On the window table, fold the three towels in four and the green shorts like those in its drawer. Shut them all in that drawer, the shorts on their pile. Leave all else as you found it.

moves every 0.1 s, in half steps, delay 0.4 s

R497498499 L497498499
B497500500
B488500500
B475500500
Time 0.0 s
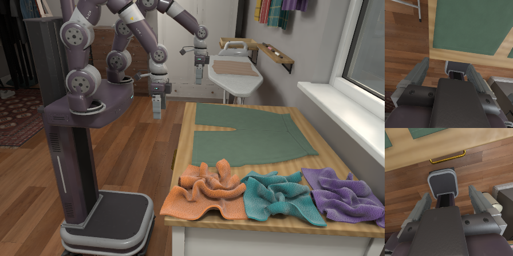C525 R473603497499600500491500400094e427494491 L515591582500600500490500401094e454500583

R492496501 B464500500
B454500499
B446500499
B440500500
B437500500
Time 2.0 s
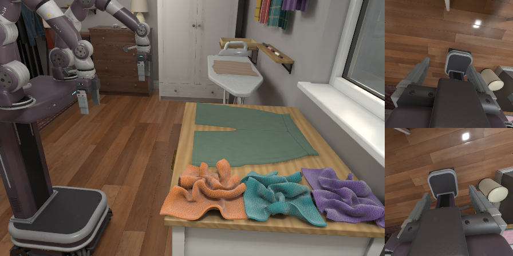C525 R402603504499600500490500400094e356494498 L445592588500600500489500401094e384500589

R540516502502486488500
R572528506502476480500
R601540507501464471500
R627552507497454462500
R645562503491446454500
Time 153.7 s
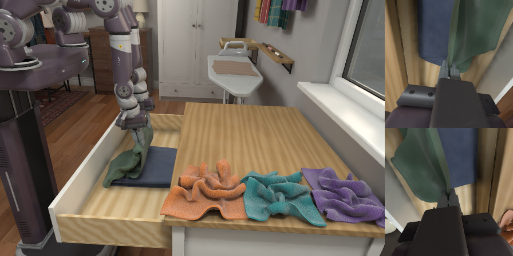C525 R456628477518598504598482494009e436502473 L458628514517598492402517505008e433504526

R544536496502500484500 L544538501496500485500
R542538497503502481500 L543536499496500485500
R540540498503502481500 L541538500495500483500
R540540496501500482500 L539540501495500483500
R542540497501500482500 L541540500495500483500
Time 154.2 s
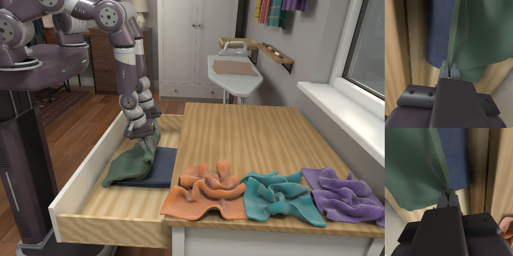C525 R466637477529596506596471494009e439512472 L468637514528595489404529504008e435513527

R542538497501500482500 L541538500497500484500
R540530496500500485500 L539532501498498486500
R535522496500500489500 L535524500498498490500
R530516498 L527516502499500492500
R519510498500502496500 L520512502
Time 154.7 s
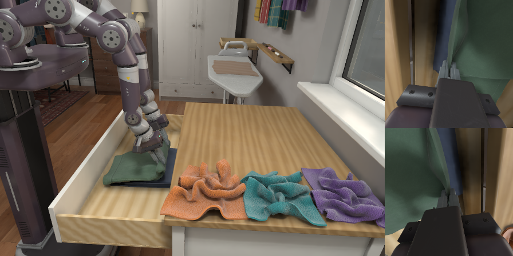C525 R477649476543590507590457493009e440527470 L479649513541590484409542502008e438528529

R510504498500502496500
hold
hold
L501500502
hold
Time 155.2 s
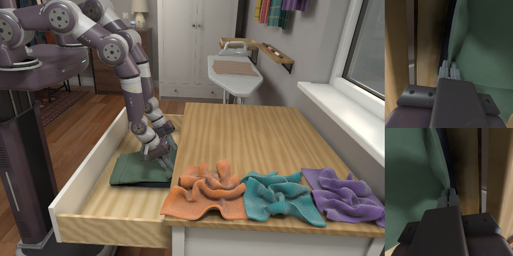C525 R485654476549587508587452493009e440536469 L487654513547587484412548502008e438538531

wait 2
R504498498500500496500 L503500501498498496500
R507498497499500494500 L505500502497498493500
R510500498501500491500 L507500501498500490500
R510500498501502487500 L512502502497500488500
R512500497501502487500 L512502502497500488500
R513498499501500487513 L512500502497500488513
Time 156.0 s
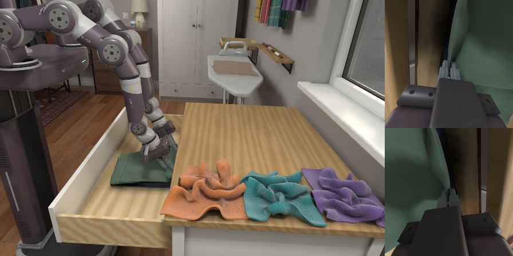C525 R485655476550586508587451493009e440537469 L488654513548586483413549501008e438539531

R512496497503500486500 L512498502496500486500
R512492497503500486515 L511494500496500486511
R509488501501500487500 L511490500496500486500
R506490499501500487506 L506490499497500488506
R506490499502500488500 L506490499497498488500
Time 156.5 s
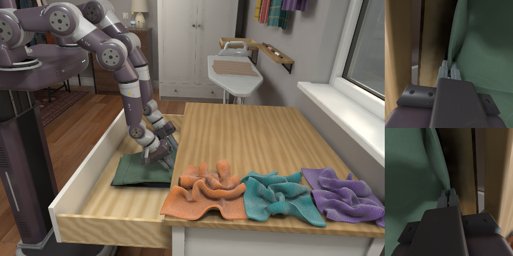C525 R488655475558581508582443492017e439540468 L490655513555581481417556500020e437542532

R504492500501500491500 L506492499498500490503
R504494500501500491500 L506494499497500493500
R503496501 L504496500498500494500
hold
R500496500499500498503
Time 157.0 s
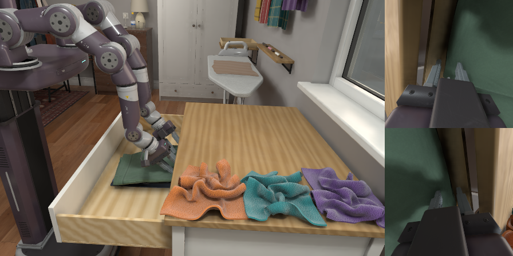C525 R491653475567574510574434491038e438542468 L493653513564574479424565497037e436544532

hold
R498498501
hold
hold
hold
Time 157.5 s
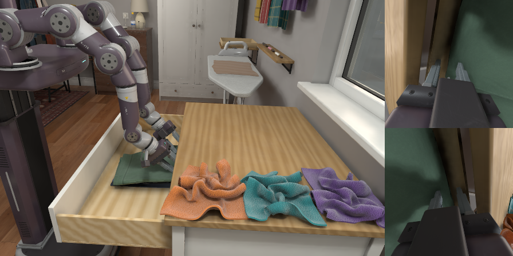C525 R492652475570571510571430491041e438543468 L494652513567571478427568497040e436545533

R487486501 L487486501
R474472500503500501500 L474470500
R463458501 L463456501498500501500
R455448502 L455450502498500501503
R454444504500500504500 L452446501500502504500
R456444504501500508504 L455442502499502509505
R456444504500500511500 L457442501500500511500
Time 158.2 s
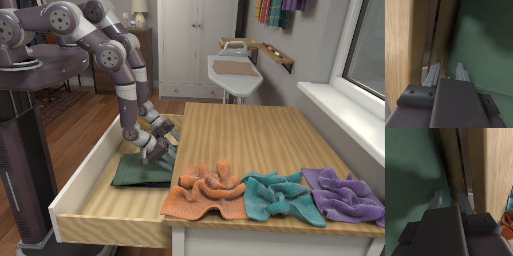C525 R489649475570571510571431491041e438540468 L492649513567571478427568497040e436541532

R455442502500498511503 L457444501500500511500
R457442501500498511500 L455442502501500513500
R458444503498500512500 L457442501503502512504
R460448504498500512500 L461448499502502510500
R466454502500500511503 L466456502501500508500
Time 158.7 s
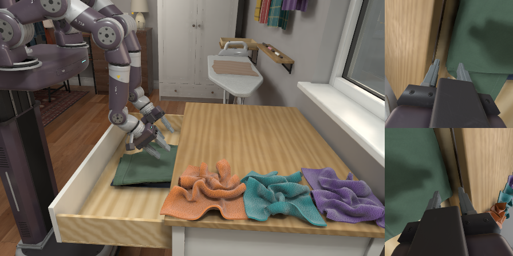C525 R477635476566574510575435490045e437522470 L480634513563574477423564497045e434523531

R475466502501498506500 L475466502501500508500
R483476501500498504500 L483476501
R491486499 L489488500
hold
R498500501
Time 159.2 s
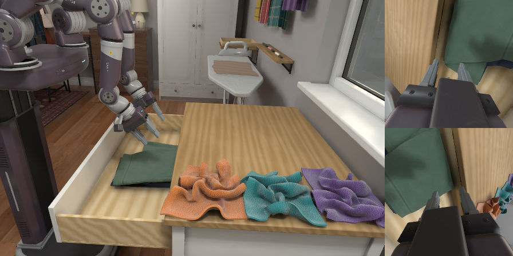C525 R467620476558581511581442491050e434504471 L469620514555580478418557498049e430505530

hold
R498498501
hold
hold
R500496500
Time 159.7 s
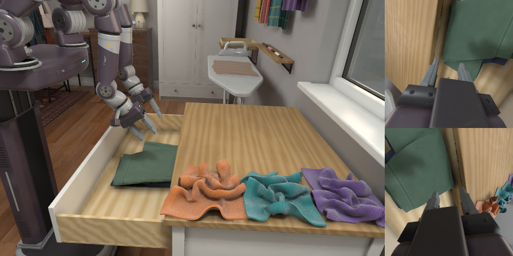C525 R464617476556582511583444492050e433501470 L466617514554582478416555499049e428501530

hold
R498498501
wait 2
R499488494497502508500 L502486506504500509503
R503474486494502518503 L505474511507500517504
R506462478493500525500 L505462517512500523500
R505454472491500530504 L508454523514498529500
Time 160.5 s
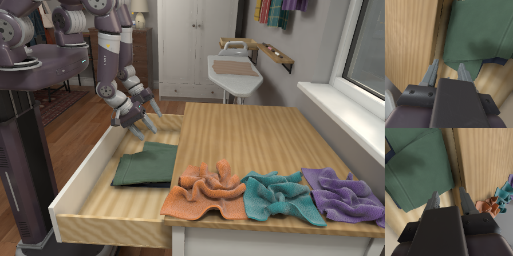C525 R464617477556582511583444492050e432500471 L466617514554582478416555499049e428501530

R504448470491502534500 L508450525515498530500
R506446469493502534500 L508448525513500531505
R506448469493500534500 L507446525512500534500
R504448470493500535504 L507448525512500534500
R503450472496500532500 L508452523511500530500
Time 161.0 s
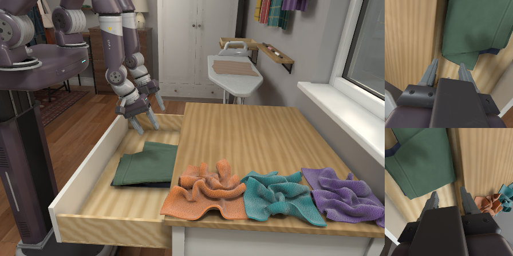C525 R466608471539592505592462493055e431489467 L468609518537592487407537502053e428491533

R503458477497500528500 L506458519509500527500
R503468481498498520500 L504466515506498519500
R501476487499500513500 L500476511504498514503
R499486494499500507500 L500486504503500507500
hold
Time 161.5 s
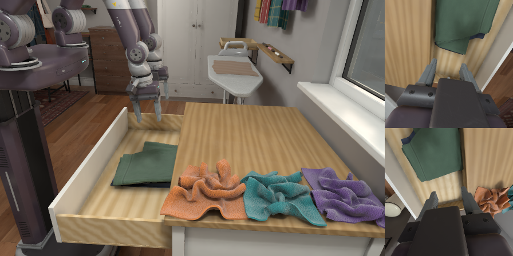C525 R467595464509600501599491494059e428477462 L471595524509600497401509505058e429480537

hold
hold
hold
hold
hold
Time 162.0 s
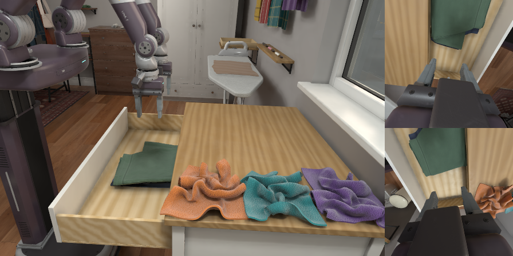C525 R468591461500600500600500495059e429475460 L471591526500600500400500505061e430479538

hold
B502495500
B507487500
B512477500
R501502493 B516468500
B520460500
B524453500
B527448500
B528444500
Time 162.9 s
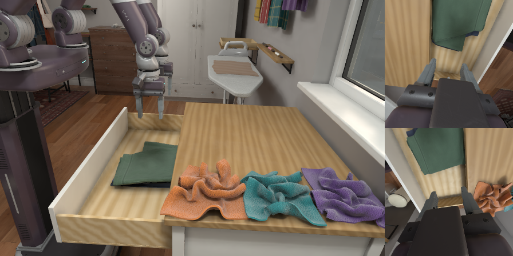C525 R470591457501600499600499495059e431475455 L473591522500600500400500505061e433479532

B529441499
B530440499
B530442500
B529444500
B527447500
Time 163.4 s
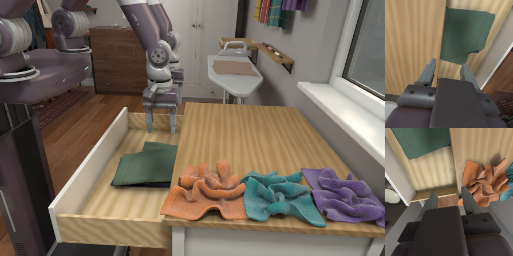C525 R482591429500600500600500495059e443475428 L486591494500600500400500505061e444479505

B524452500
R497498503500500500500 B521459500
L495498504 B517467500
B512476500
R496496506 B507485500
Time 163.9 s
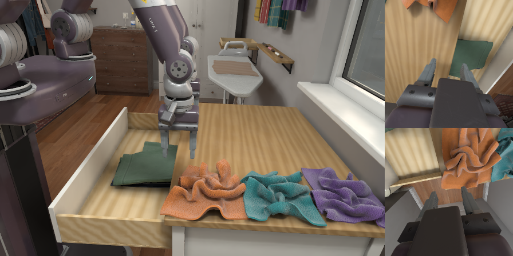C525 R497591396500600500600500495059e457475395 L500591461500600500400500505061e459479473

hold
hold
hold
hold
hold
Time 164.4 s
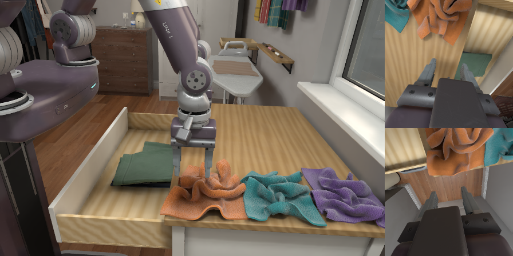C525 R504591379500600500600500495059e465475379 L508591444500600501400500505061e466478456

hold
hold
hold
hold
R492510506 L497510497499504498500
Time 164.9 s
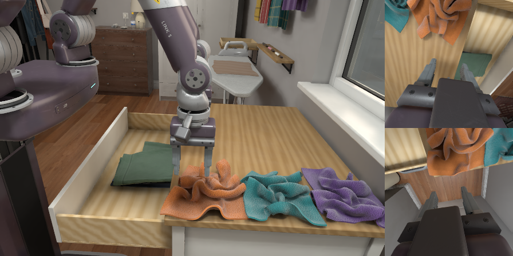C525 R504591380500600500600500495059e465475379 L507591445500600500400500505061e466479456

R486522513499500498500 L495522489499506498497
R480534519500500496500 L495534483498508496500
R475542522500500496497 L496542480499512494500
R473544524500500496497 L494546481499514494500
R472544525499498494500 L493546479498514496500
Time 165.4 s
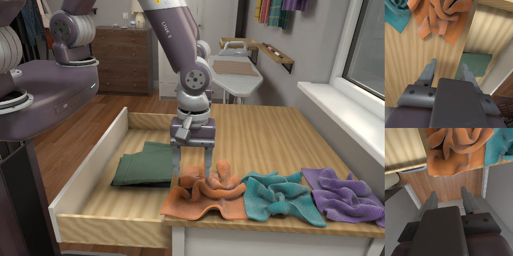C525 R503592380500600500600500495059e465476379 L507592444501600500400501506061e466479456

R472546525 L493546479498512496500
R472546525500500496500 L494546481498512494497
R473544524500500496500 L494546481498512494500
R473546524500500496500 L495546483499512494500
R476550519500500496500 L494548487500508496500
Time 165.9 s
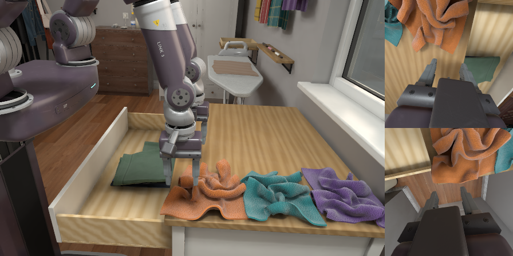C525 R497603386504600499600496495056e467482383 L506604439504600499402504517058e469487451

R482552514 L494548492499506498500
R491548508501500497500 L496544495
R496542502 L499538498
R497532499 L500530500499500498500
R497522499 L498520501
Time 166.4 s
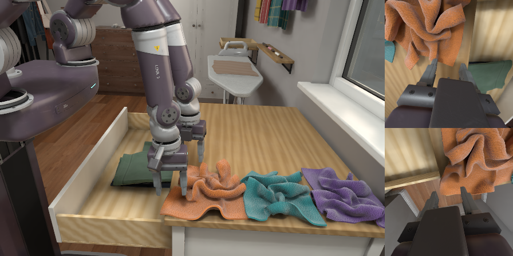C525 R491617392508600499600492495056e467492389 L505617434508600498404508527055e472498447

L496508502
R498500501
hold
hold
hold
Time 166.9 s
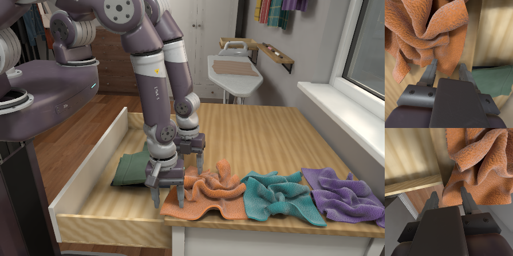C525 R490628393509600500600491495056e467503390 L505627433508600498405509529055e474506446

R498502501 L498502501
R498504501 L498504501
hold
hold
R497502499 L498504501
R497504499 L498506501
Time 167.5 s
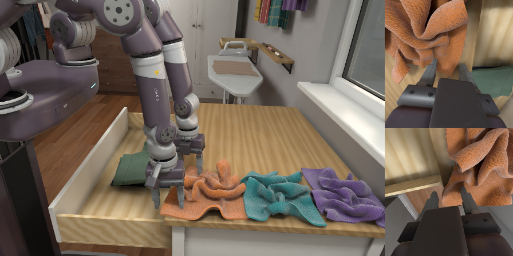C525 R490629393509600500600491495056e467504390 L505628433509600497405509529055e474507446

R498504501
hold
hold
hold
R497506499
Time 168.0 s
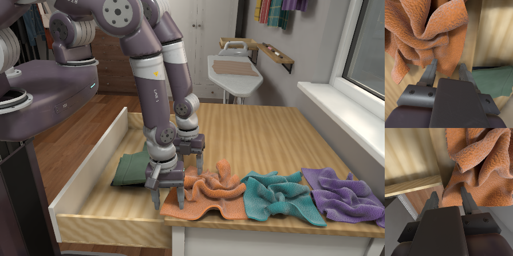C525 R490629393509600500599491495056e466504390 L505628433508600497405509529055e474507446

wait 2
R502504499499500503491 L502506499500500500492
R504504500499500503483 L506506498500500500484
R504504500 L509504496
R504504498501500502490 L506504499500500500490
R506504499500500500490 L508504499500500500490
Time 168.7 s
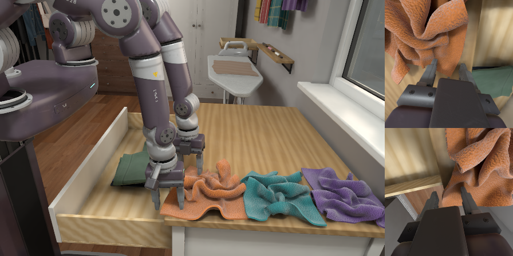C525 R490629393510600500599490495056e466505390 L505628433508600497405509529055e474507446

R506506499500500500493 L506504498500500500493
R510506498 L508504499
R510506498500500500491 L510504498503498501490
R513506499500500500490 L510504498
R510504498500500500493 L507504497501500502492
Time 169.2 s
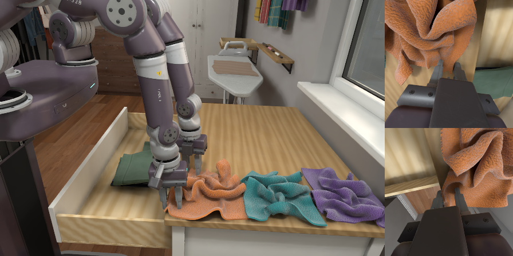C525 R492629393509600499599491495029e468504390 L507628433509600497405509529029e475508446

R510504498500500500493 L507504497500500500492
R508506499 L507504497500500500495
L506504498501500502495
hold
hold
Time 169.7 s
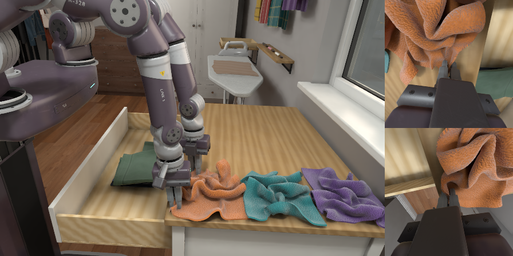C525 R494628393509600499599491495008e470504390 L509628432509600497405509528010e476508446

hold
L500504500500500500490
hold
hold
R500502500 L498500501
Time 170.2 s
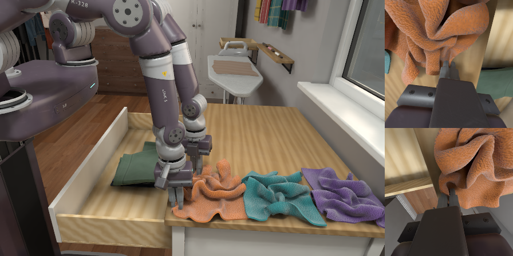C525 R495628393509600499599491495008e471504390 L510628432508600497404508528004e476509446

R499490498501500502500 L497490503500498500500
R499476498503500503500 L494476507498496501500
R496458495 L491456510499492503500
R494444492501500502500 L488444512502490504500
R494438492499500503500 L487440514502490504500
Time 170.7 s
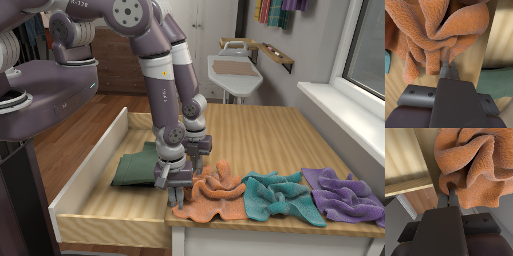C525 R495628393509600499599491495007e471504390 L510628432508600497404509528004e476509446

R494440492500500504500 L487440516502492504500
R499442487 L488442518501492502500
R502442484 L489444520501492502500
R501442482 L490444522501494502500
R501442482498502501500 L489444524501494502500
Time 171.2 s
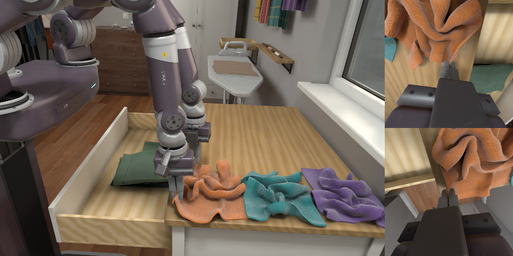C525 R495617391507600501600493495007e473492388 L509616435507600498403507521003e473498448

R502444480 L489446524501494502500
R502444480 L489446524500494500500
R502442480 L489444524500494500500
R502442480 L489444524501494502500
R502444480 L489446524501494502500
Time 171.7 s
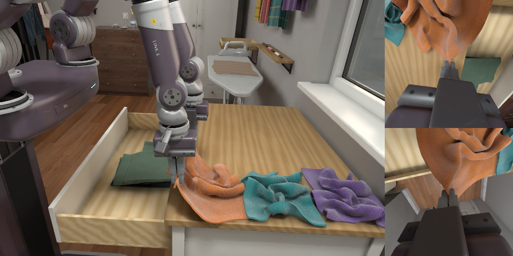C525 R495601387506600501600494495007e467478384 L506601440506600498401506515003e468484453

R502444480 L489446524500494500500
R502442480 L491444524
R501442482499500498500 L492442521499496498500
R500442485498500496500 L494442518500496496500
R498440486498500494500 L496442515500496496500
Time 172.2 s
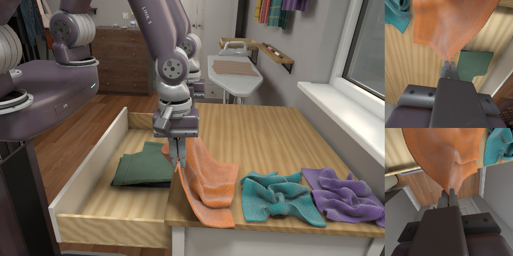C525 R496585381506600500600494494007e459467379 L503586447505600498401505510003e460472459

R498440486499500494500 L497440512500498496500
R498442486499500494500 L498440512499500494500
R499440487499500494500 L498440512499500494500
R497442488499500494500 L498440512499498494500
R497448488499500494500 L498446510499498494500
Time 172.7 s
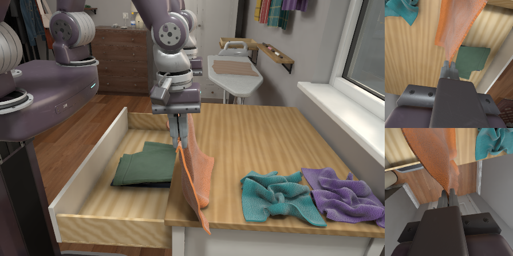C525 R497569376509600499599491494007e449457377 L502570452508600498401509506003e450462463

R498454490499500494500e473478498 L497454508499500494500e482492503
R499464492 L499464507500500496500e475492507
R499476494499500498500 L498476505e483494505
R499488498 L499488503499500498500e490498502
Le496498502
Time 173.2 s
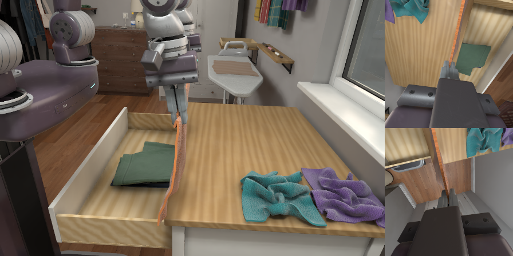C525 R497554373515599499599485494007e437450375 L502554455515599497401515505003e439454466

R497498499
hold
hold
hold
hold
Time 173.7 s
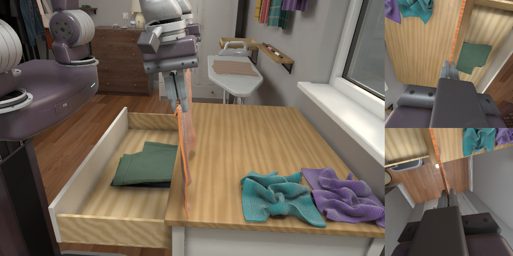C525 R497548372517599499598483494007e433448375 L502548456517598497402517505003e435453467

hold
hold
hold
hold
hold
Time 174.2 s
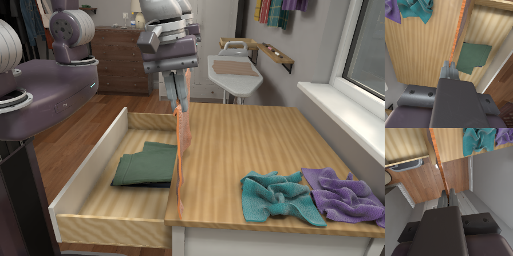C525 R497548372517599499598483494007e433448375 L502548456517598497402517505003e435453467

hold
hold
hold
hold
hold
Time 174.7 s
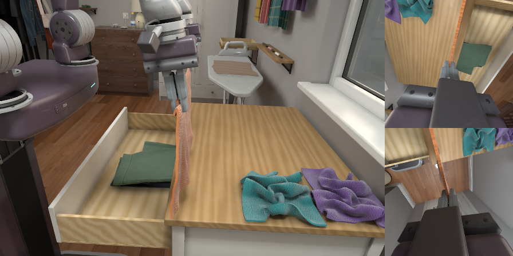C525 R497548372517599499598483494007e433448375 L502548456517598497402517505003e435453467

hold
hold
hold
hold
hold
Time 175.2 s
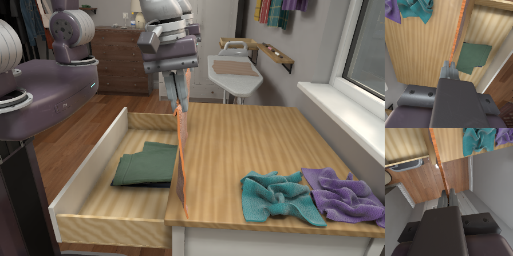C525 R497548372517599499598483494007e433448375 L502548456517598497402517505003e435453467

hold
hold
hold
hold
hold
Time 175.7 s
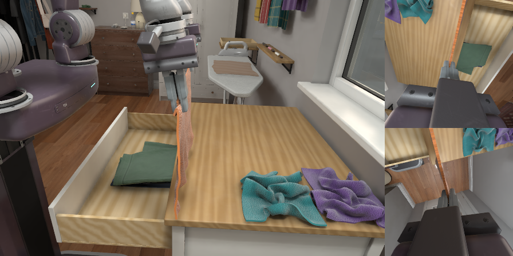C525 R497548372517599499598483494007e433448375 L502548456517598497402517505003e435453467

hold
hold
hold
hold
hold
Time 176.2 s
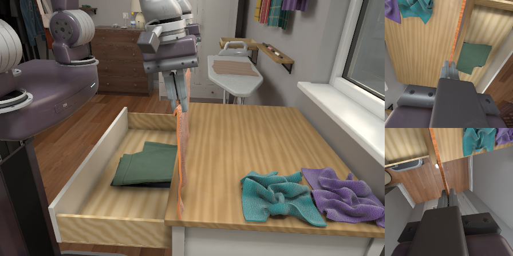C525 R497548372517599499598483494007e433448375 L502548456517598497402517505003e435453467

hold
hold
hold
hold
hold
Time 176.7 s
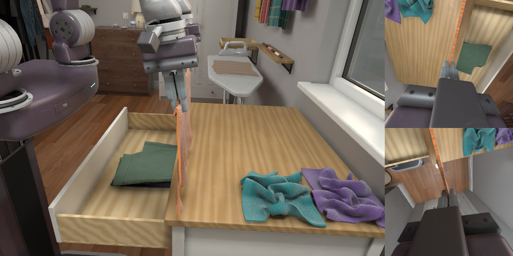C525 R497548372517599499598483494007e433448375 L502548456517598497402517505003e435453467

hold
B501503500
B502510500
B503519500
B504528500
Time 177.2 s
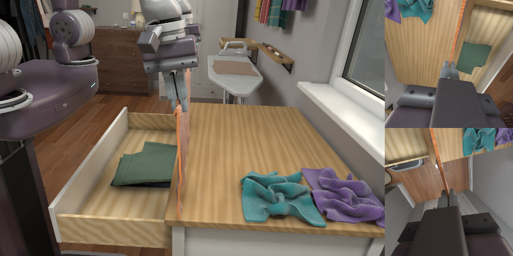C525 R497548372517599499598483494007e433448375 L502548456517598497402517505003e435453467

B506536500
B508544500
B509551500
B510556500
B511560500
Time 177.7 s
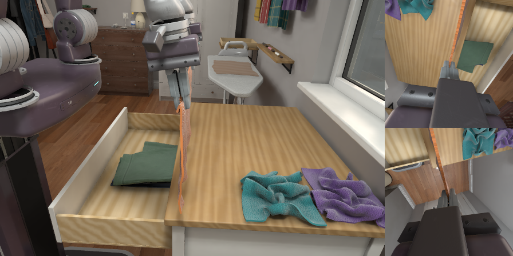C525 R499548378517599499598483494007e435448383 L503548463517598497402517505003e437453475

B511564500
B511567500
B511568500
B512567500
B512566500
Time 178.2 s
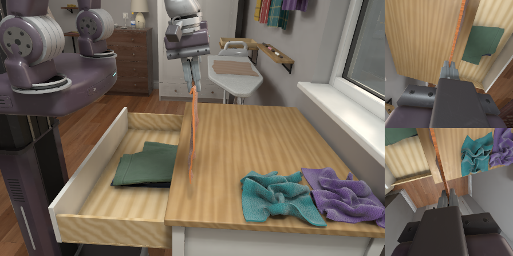C525 R505548407517599499598483494007e441448411 L510548492517598497402517505003e444453503

B511564500
B510560500
B510554500
B509548500
B507542500
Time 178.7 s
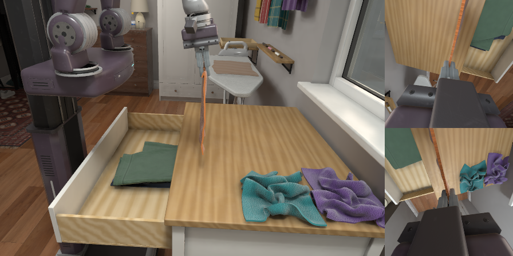C525 R514548444517599499598483494007e450448447 L518548529517598496402517505003e452453539

B506535500
L497498497502500499500 B504526500
B503517500
B501508500
hold
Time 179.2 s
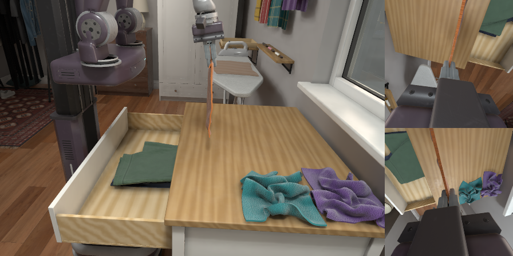C525 R520548473517599499598483494007e456448476 L525549557517598496402517505003e458453568

hold
hold
hold
hold
L499498503
